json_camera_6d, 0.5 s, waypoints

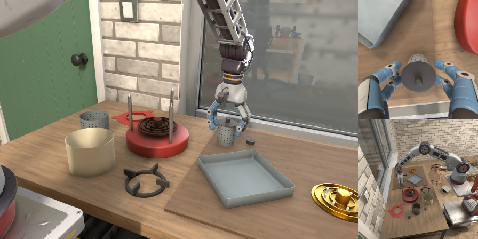R 155 24 825, -4 92 39, -87 -22 45, 68, tips 19 -42 146, 18 42 147, -18 42 146, -18 -42 146. Camera 402, 4 -92 -39
{"arm": {"position": [0.155, 0.024, 0.825], "rotation": [-0.498, 0.326, -0.803, -0.866, -0.225, 0.446], "gripper": 0.068, "thumb": [0.019, -0.042, 0.146], "index": [0.018, 0.042, 0.147], "middle": [-0.018, 0.042, 0.146], "ring": [-0.018, -0.042, 0.146]}}

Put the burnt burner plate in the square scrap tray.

{"arm": {"position": [0.156, -0.024, 0.805], "rotation": [-0.498, 0.326, -0.803, -0.866, -0.225, 0.446], "gripper": 0.068, "thumb": [0.019, -0.041, 0.146], "index": [0.018, 0.041, 0.147], "middle": [-0.018, 0.041, 0.146], "ring": [-0.018, -0.041, 0.146]}}
